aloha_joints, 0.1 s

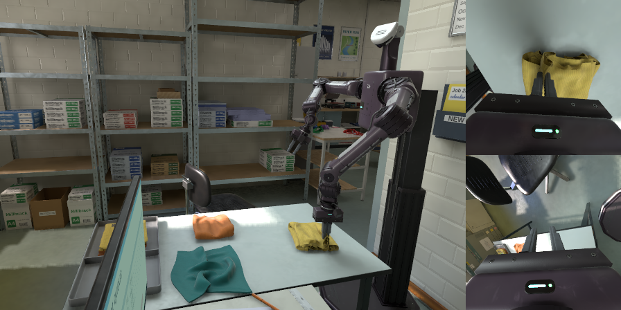R joints 96 52 -119 125 -55 -36 62, 457 -178 277, 47 2 -88, -88 -3 -47, 26. L joints 57 64 -110 91 -40 -14 29, 345 368 48, 0 0 -100, 99 11 0, 4. Torso joints 882. Base. Camera 608 1511 662, 11 -96 -24, -99 -12 2
[0.997, 1.117, -1.915, 1.581, -0.698, -0.251, 0.505, 0.03, 1.679, 0.903, -2.079, 2.173, -0.954, -0.627, 1.091, 0.23, 0.882, 0.000, 0.000, 0.000]

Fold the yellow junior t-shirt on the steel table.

[0.982, 1.145, -1.920, 1.617, -0.639, -0.288, 0.489, 0.04, 1.680, 0.904, -2.079, 2.174, -0.955, -0.628, 1.091, 0.23, 0.882, 0.000, 0.000, 0.000]
